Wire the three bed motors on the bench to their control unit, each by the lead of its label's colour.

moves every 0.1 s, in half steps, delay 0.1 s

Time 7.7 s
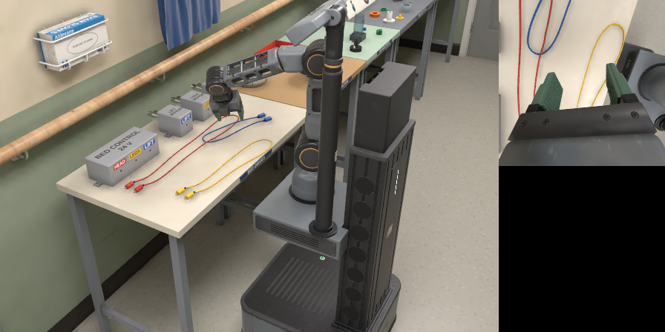C534 R476734678517589541598489483064e548666638

R410522434464516518494
R410524434464516518500
R410524434464516518494
R410524436464516518500
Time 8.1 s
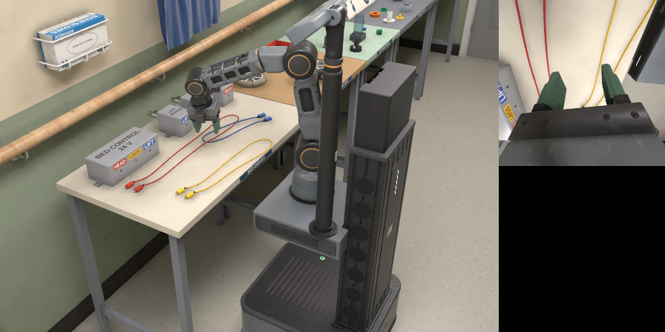C534 R457739664509599515596496473052e534667641

R410524436464518518494
R410526436466518520500
R408526435466518520494
R408526435464516518500
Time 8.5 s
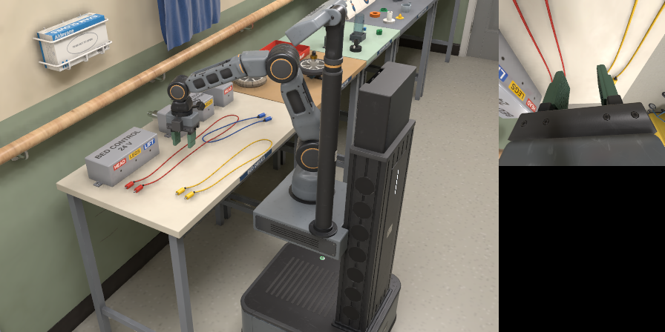C534 R437745649495599489592500462040e521671642

R410526436464516518494
R415526441466516518500
R420524445469516517500
R438518459477512514500
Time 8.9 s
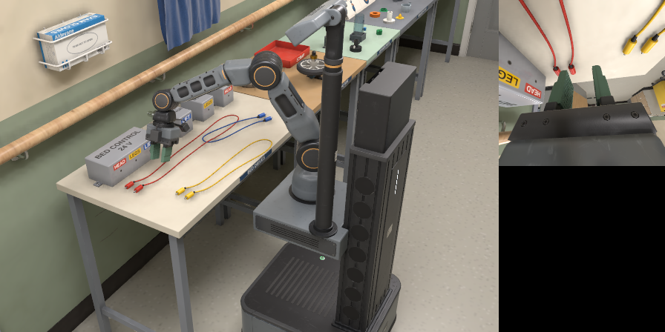C534 R418750636481592466587500451032e508676643

R460512473484508511500
R480504488
R492500499498502502497
hold
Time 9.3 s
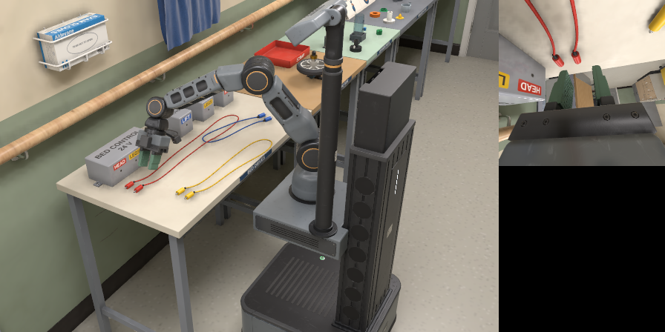C534 R410752630474587458585500447032e502680643

hold
hold
R500500500
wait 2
R496506497504500499500
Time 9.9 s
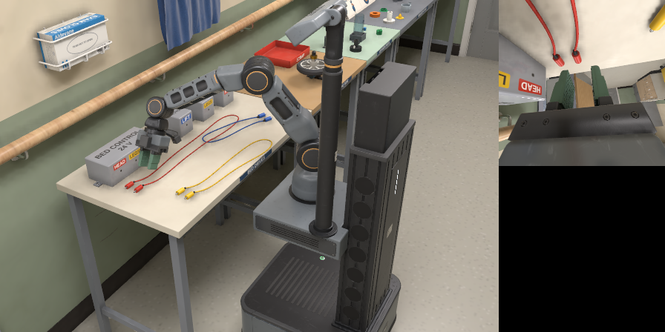C534 R410752630473587458584500446029e502680643

R491514492509500495500
R484522485516500491500
R479528482521500485500
R475534479525500484500
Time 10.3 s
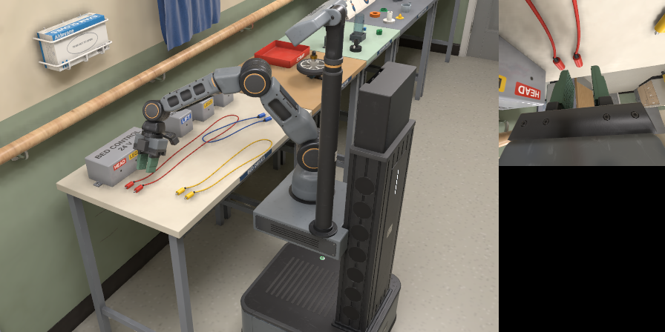C534 R408755629477590464584500446029e499682641

R477538482525502484500
R486536487520502487500
R494532497516500493500
R500528500509500497500
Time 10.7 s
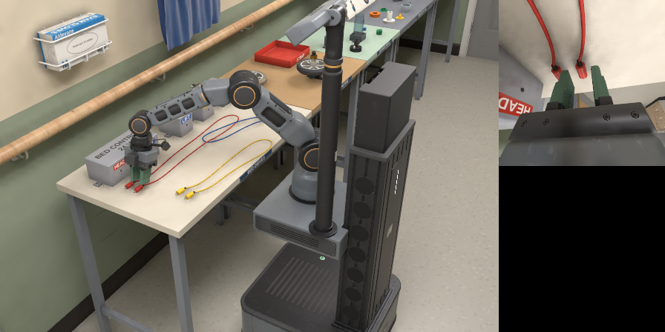C534 R403764625489598482584500446029e489691636

R500526500502500498500
R500516500
hold
hold
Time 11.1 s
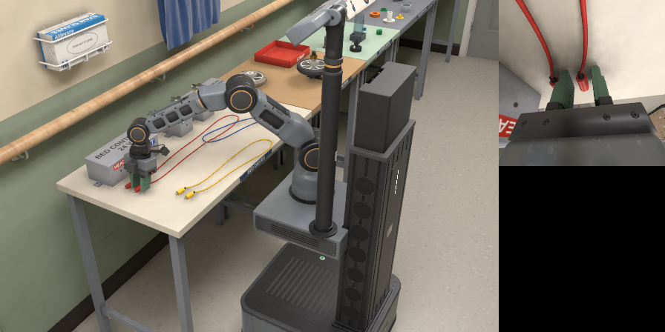C534 R403768625490598484584500446029e488692635

R500500500500500500471
hold
hold
hold
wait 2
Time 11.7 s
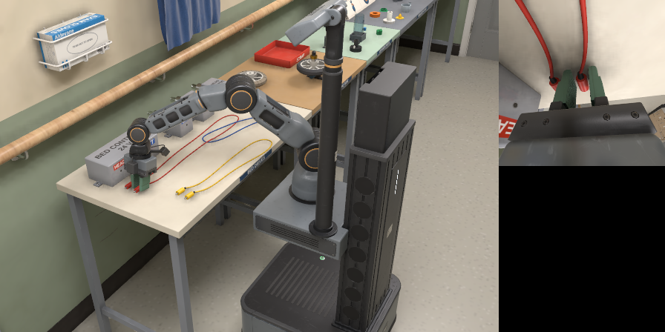C534 R403768625490598484584500446018e488692635

hold
hold
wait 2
R501484504500502500500
R506466511500504500500
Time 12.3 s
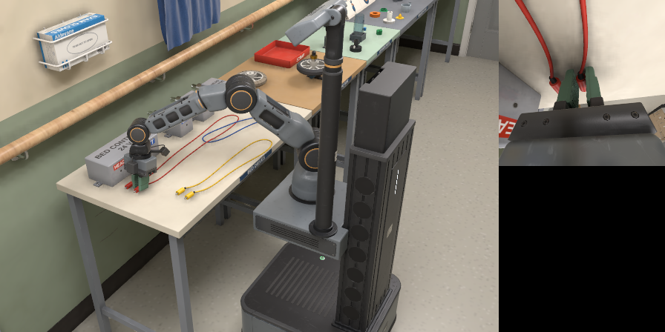C534 R403768625490598484584500446015e488692635

R516448527497512504500
R527442543493520505500
R538446561491524507500
R544462575488526508500
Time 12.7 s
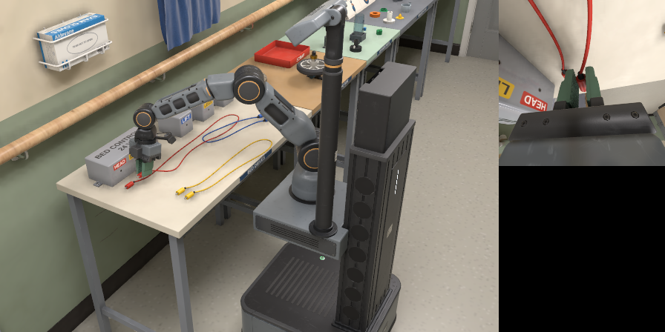C534 R408757632485597482577500437015e495686638

R546478583488526508500
R550490586490526508500
R550496586492526509500
R552496586492526511500
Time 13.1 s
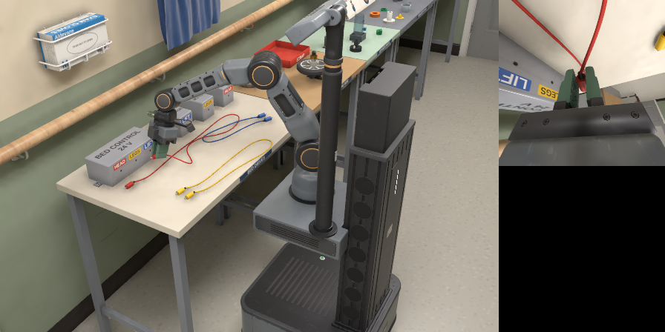C534 R418753651474594478563500422015e507677645

R552496588494526509500
R552494588494526509500
R550496588495526507500
R550498588497526506500
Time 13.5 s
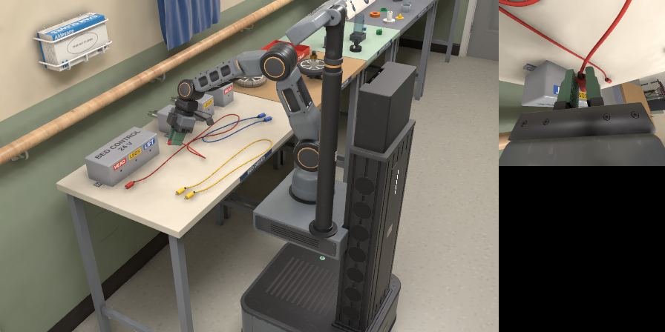C534 R430752670463591480546499411015e518672649

R550498588499526506500
R552498588499526506500
R553498590499526504500
R551498590500526502500
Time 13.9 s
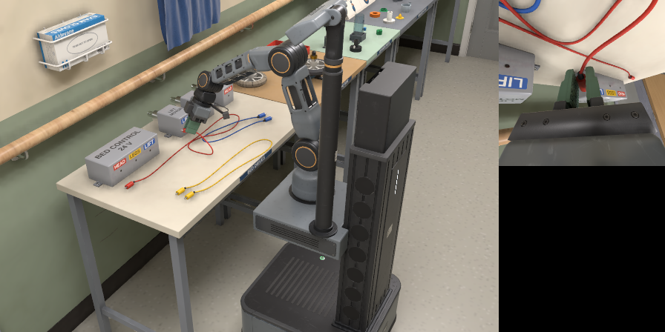C534 R441751690455588487528499404015e525670652

R552500588500526498500
R552502588500526498500
R553502590501524496500
R553502590501526494500
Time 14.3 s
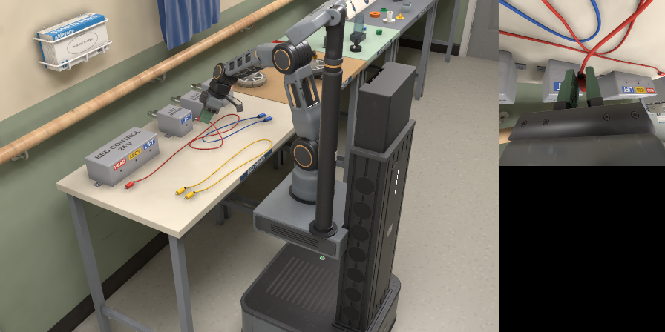C534 R453751710453588495508499400015e528670656

R554502589501526494500
R556504589501526492500
R553504590501526492500
R553504590500526490500
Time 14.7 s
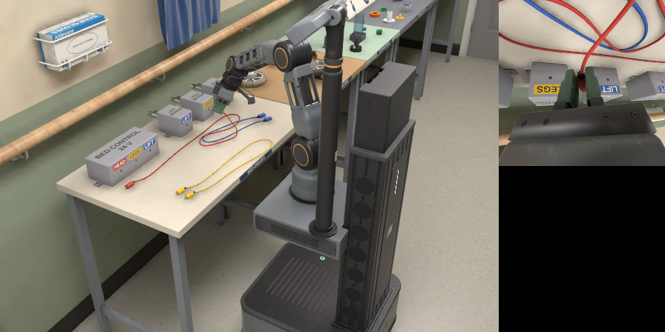C534 R466752730458591504489499401015e529672662

R556504589498526487500
R556506589498526487500
R556506589498526487500
R552508588496526485500
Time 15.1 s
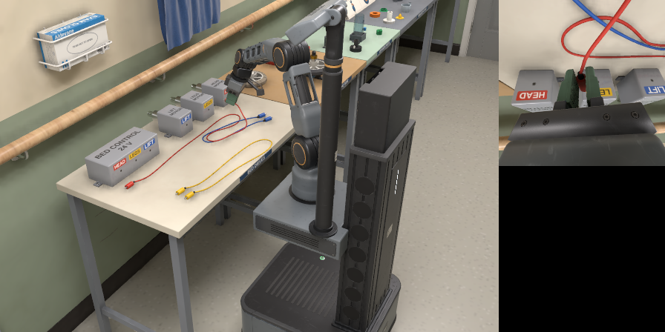C534 R478753749467594510469499405015e529676672

R536518583495528485500
R518532572495528485500
R498534548495520485500
R488528524494512487500
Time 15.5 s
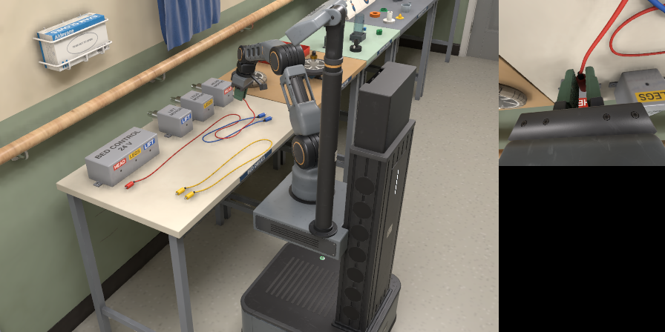C534 R485758766480597511451499413015e526684684

R488516508497506491500
hold
hold
hold
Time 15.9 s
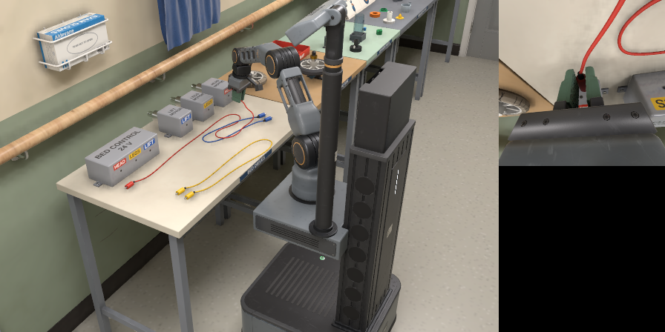C534 R483761768486599510447501415015e523689689

R498500510500502502500
R494498521
R490500523498502500500
R487500518
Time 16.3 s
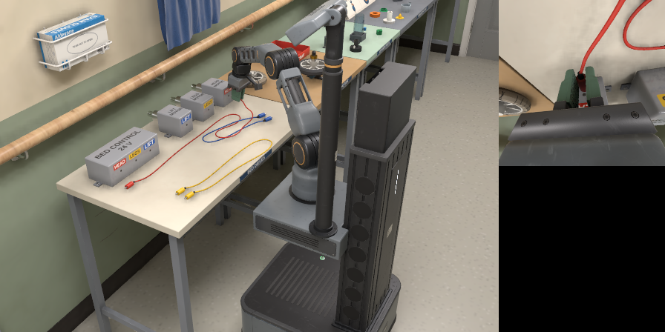C534 R482760771485598509446500416015e523691690

R488500512
R488500508
R486498508502500500500
R482500511
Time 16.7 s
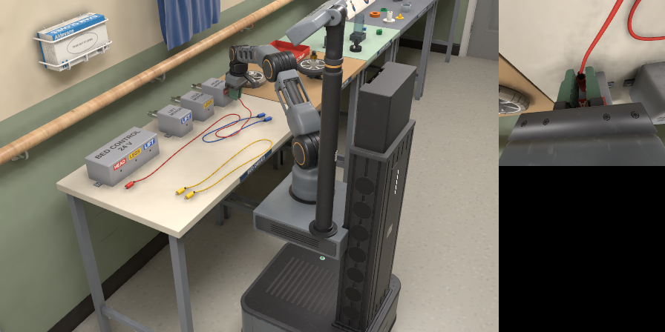C534 R480760773485599509446500416015e521695693

R480500513502500502500
R475500516503500505500
R481500513
R484500511
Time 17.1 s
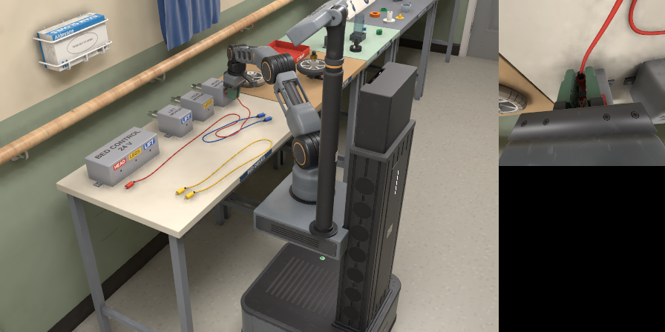C534 R478760774486599508446499416015e520697695

R493500505
R500500500504502503500
R502500498502500500500
R502500498500500500500
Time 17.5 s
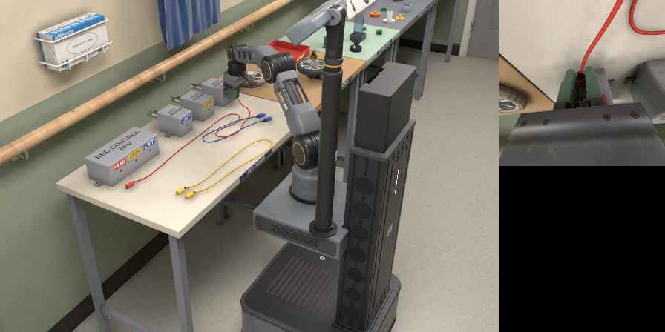C534 R478760774485598509446500416015e520696694

hold
hold
R500500498498500500515
hold
hold
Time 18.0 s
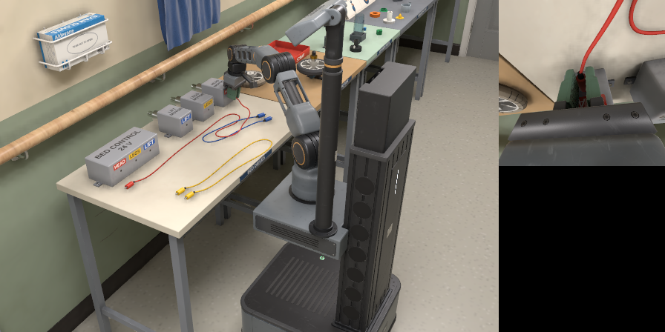C534 R478760774485598509446500416015e520696694

hold
hold
hold
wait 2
R507484497
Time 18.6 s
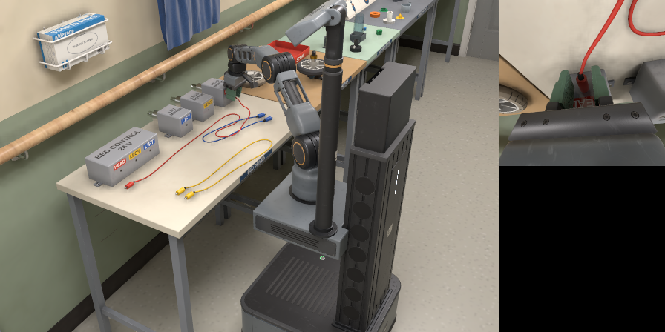C534 R479760774485599509446499416030e520696694

R514468490502498500500
R521450473501488504500
R518442456501478508500
R491458435500474512500
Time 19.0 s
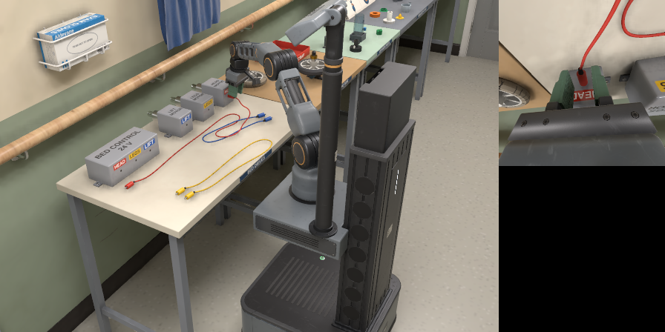C534 R481754771484598509449499414030e523691690

R458482417500472514500
R440494410502472514500
R441494408502472514503
R441494408500472514500
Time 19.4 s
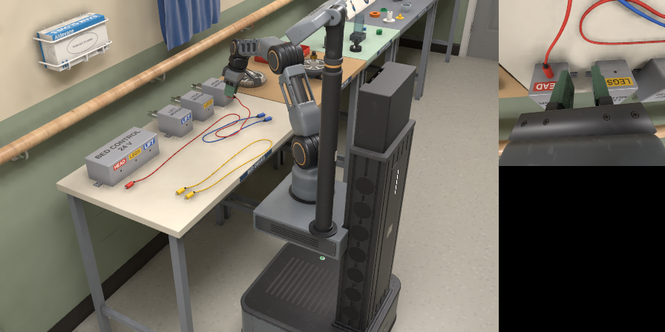C534 R474748755472596506469496405030e525681678

R440494410497472516500
R442494411498472514500
R443494409498472514500
R441496408498472514500
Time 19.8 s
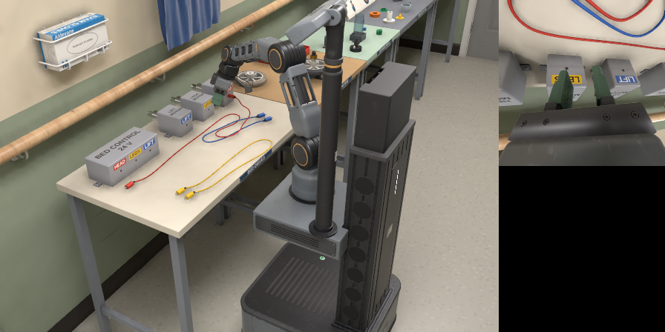C534 R461747735462592498490494401033e525676669

R443498409498472512500
R443498409498472510500
R443500409496472510500
R443502409496472510500
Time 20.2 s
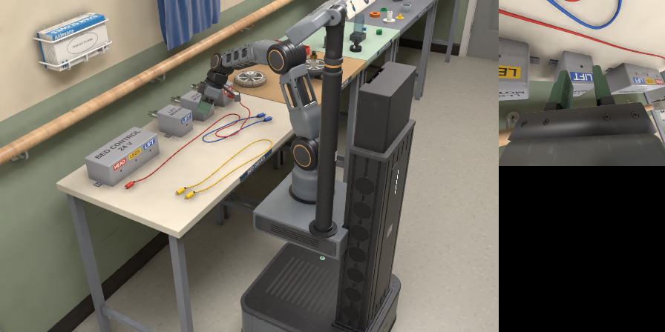C534 R448746714455589488512493401033e524673662

R443502409499472508500
R445504409499470508500
R445506409497470506500
R445508409497472506500
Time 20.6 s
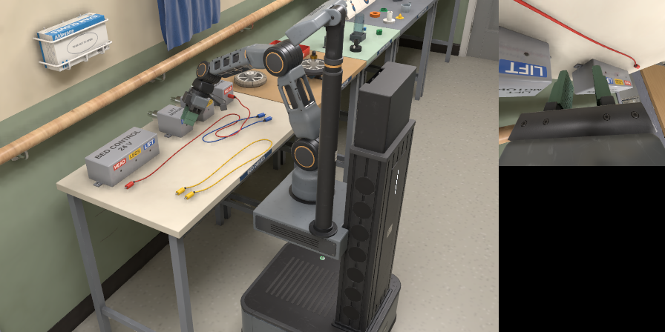C534 R436747694453585477534493406033e521673657

R445508409499472506500
R446508411501472504500
R444510411502472502500
R444510411502472502500
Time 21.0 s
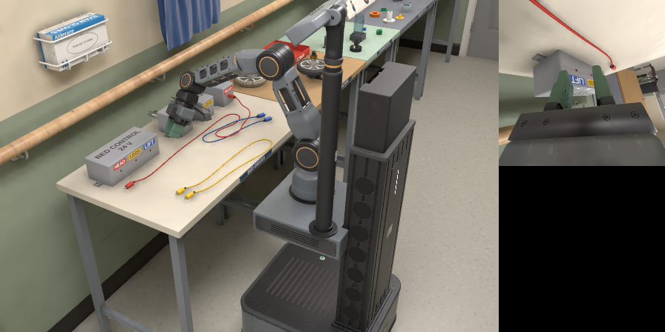C534 R424749674457584467553494416033e515675654

R446512411502472502500
R446512411502472502500
R446512411502472502503
R450512416504472503500
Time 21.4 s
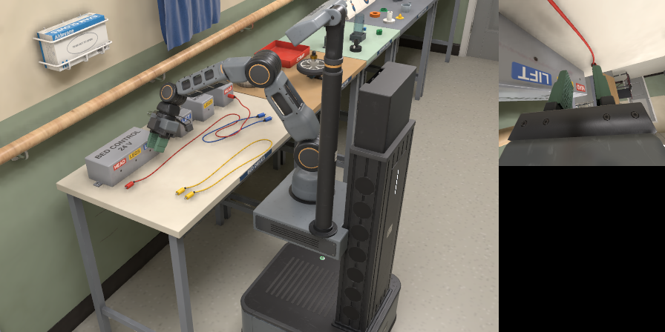C534 R411751654464584460570497429033e505679650

R455512423504474503500
R466508441504482501500
R478506464506488499500
R489502484
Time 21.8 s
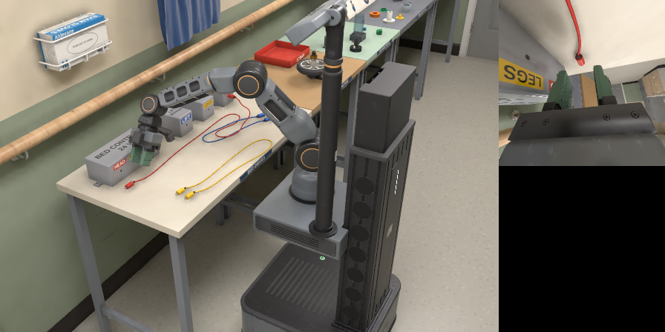C534 R401754637471585456582499443036e496685646

R497500495
hold
hold
R496506497505500497500
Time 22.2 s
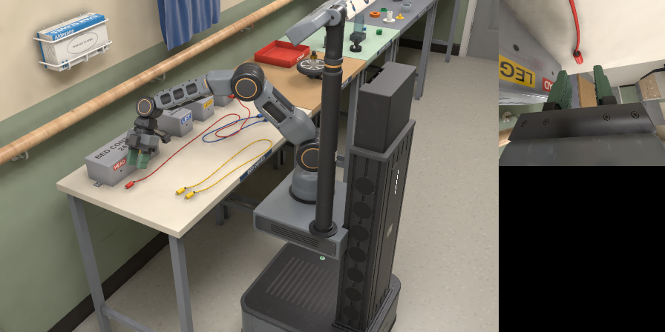C534 R400754635472586457584500445036e494687645

R493510493509500493500
R490518486516500491500
R489524482522500488500
R485528479525500484500
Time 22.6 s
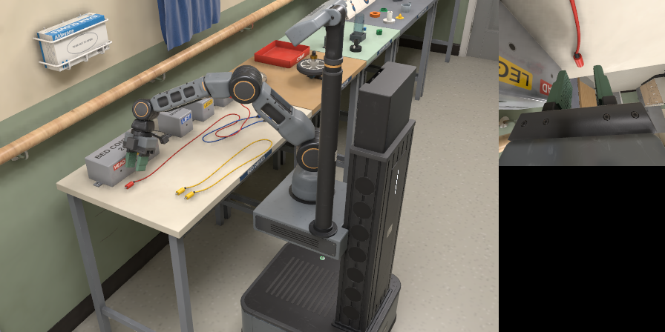C534 R399756633476590463584500445036e492689643

R487530481525500482500
R493530491523500486500
R498528498516500491500
R500528500507500495500
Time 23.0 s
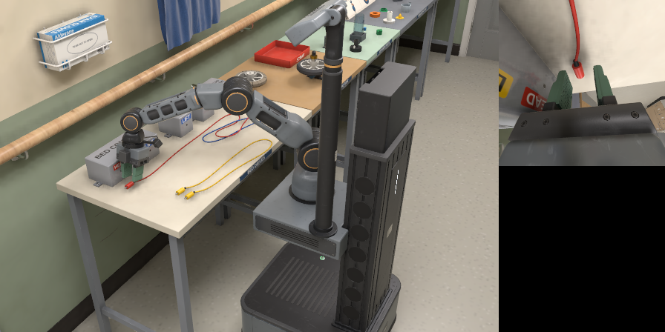C534 R396763630487597481584500445036e485696638

R500526500
R502518500
hold
hold
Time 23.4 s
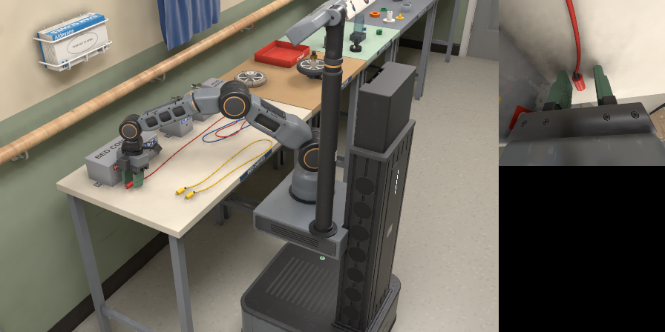C534 R396768630490598484584500445036e483698638

R500498500500500500464
hold
hold
hold
hold
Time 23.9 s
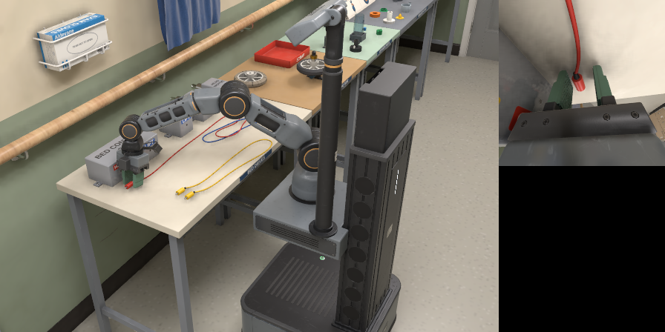C534 R396768630490598484584500445030e483698637

hold
hold
hold
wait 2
R500486500500502500500
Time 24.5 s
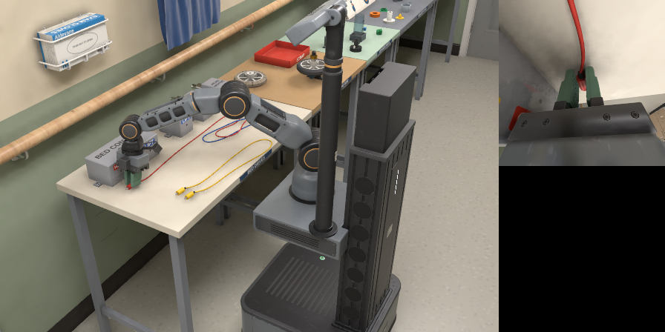C534 R396768630490598484584500445015e483698637

R500474500500508502500
R500468498495526505500
R501468496490542508500
R501466496485552514500
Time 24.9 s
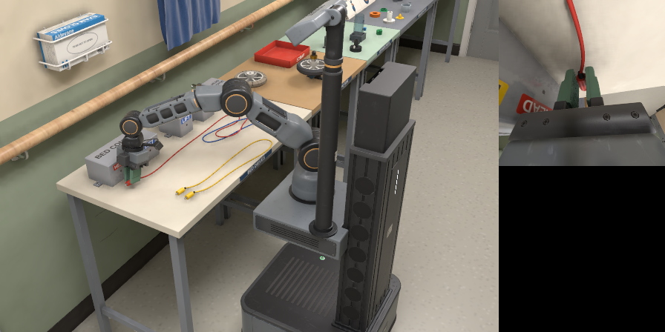C534 R396763629486598483578500438015e485695637

R501466494485554518500
R501466496486556520500
R503468496491556519500
R507476493495554515500
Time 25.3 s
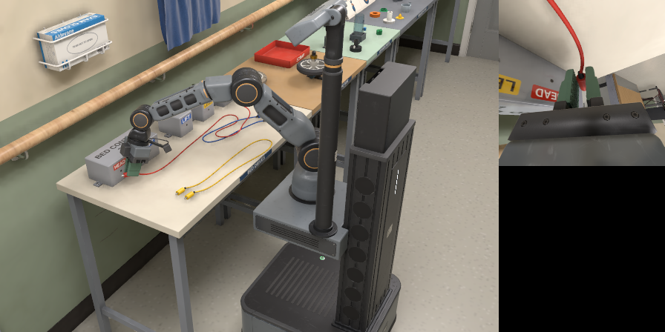C534 R397756628467593483547500412015e494686637

R514484490498556510500
R516494491499556504500
R511504496500556498500
R502516502499556492500
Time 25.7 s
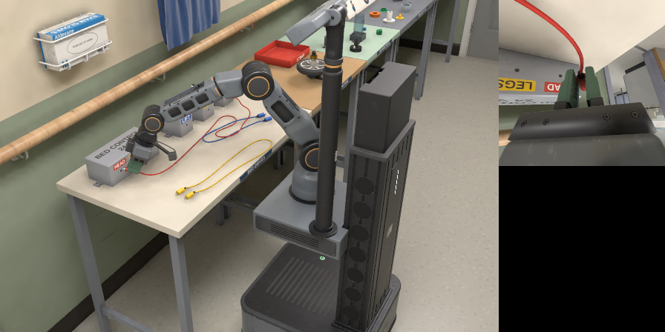C534 R399752627455589497506500400015e501681634

R494522509496556485500
R489524514495556481500
R488524512494550479500
R493520507490538476500
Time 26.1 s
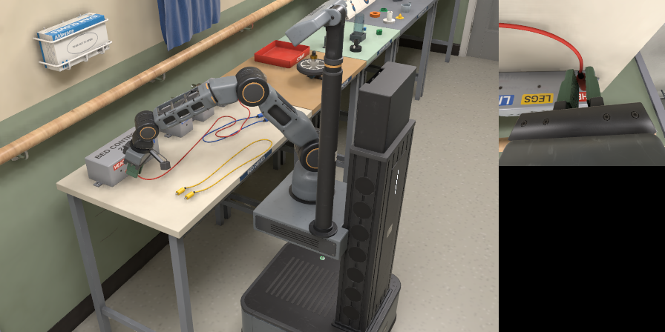C534 R398756628467594512465500406015e495686632

R497512504486526477500
R500506502490512486500
R500502502497504495500
R500500500
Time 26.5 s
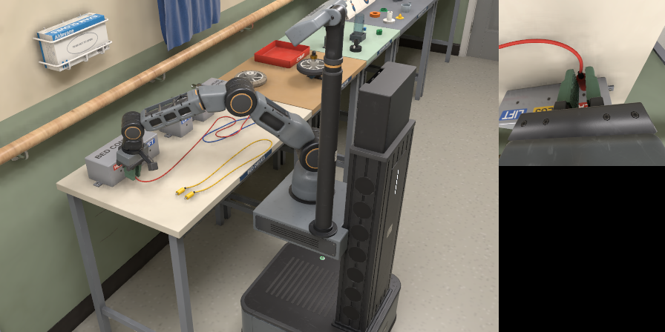C534 R397760629484598510446500416015e488693632

hold
R500500502
R494500509
R489500518
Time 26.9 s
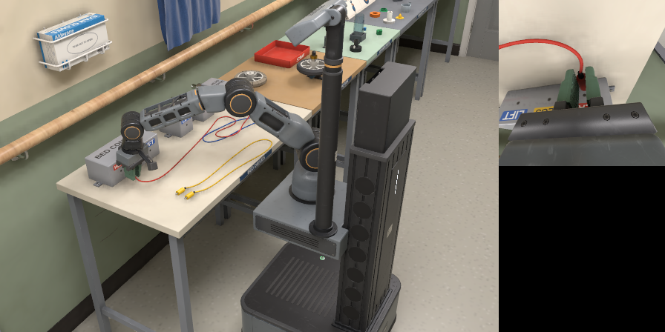C534 R397760630485598510446500416015e487693632

R484500520
R485500518
R486500512
R486500508
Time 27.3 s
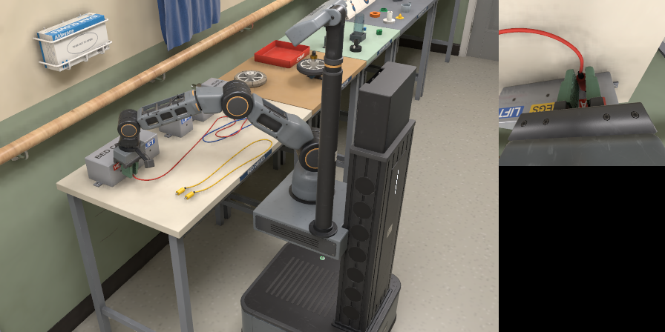C534 R394760634485598510446500416015e485696634

R486500508
R484500511
R480500513502500502500
R477500514503500505500
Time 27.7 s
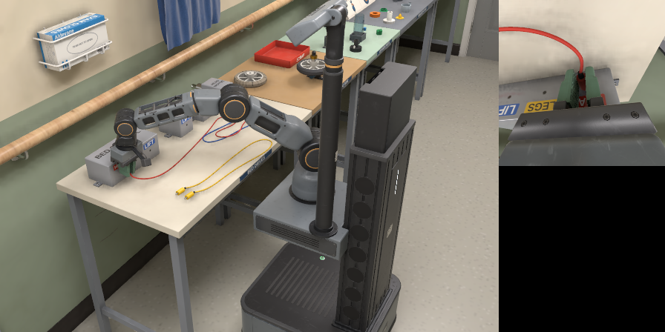C534 R391760635485598510446500416015e483699634

hold
hold
R493498505501500504500
R502498500499500504500
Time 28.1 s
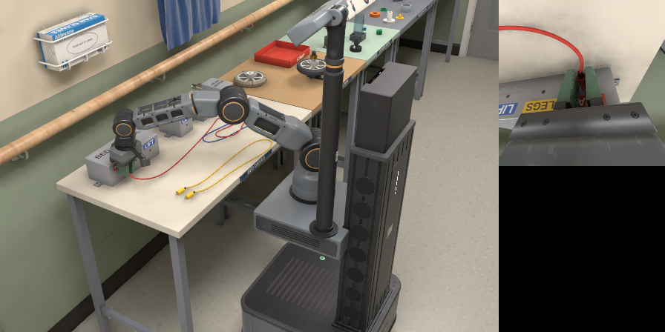C534 R391760635486599510446501416015e482701634

R504498499
hold
R502498500
hold
R502498500500500498516
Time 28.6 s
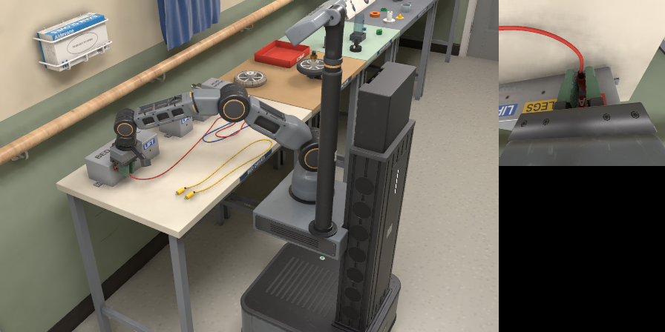C534 R391760635485598509446499416015e483699634

hold
hold
R502498498
R502498500
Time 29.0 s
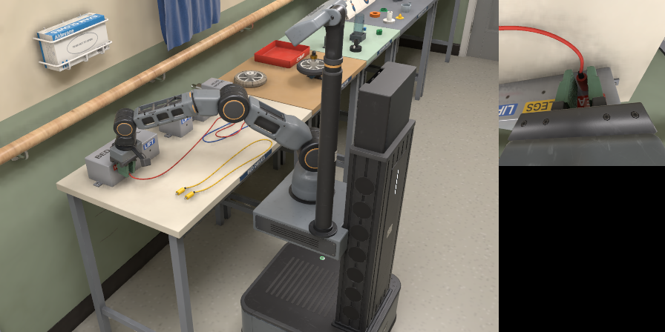C534 R391760635485598509446500416023e482699634

hold
hold
hold
R507486495
R516468493502504500500
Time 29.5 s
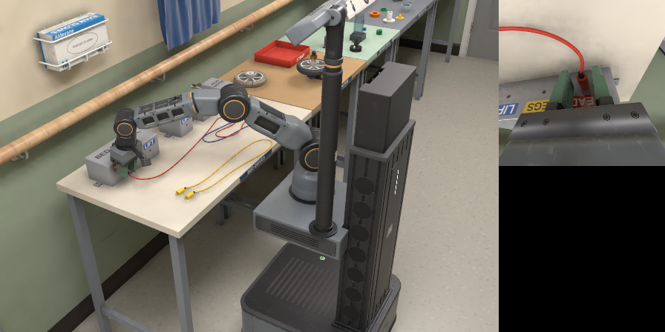C534 R392760635485598509446500416031e483699634

R534448494506516503500
R551442501508530503500
R563458533511538506500
R570482567513540506500
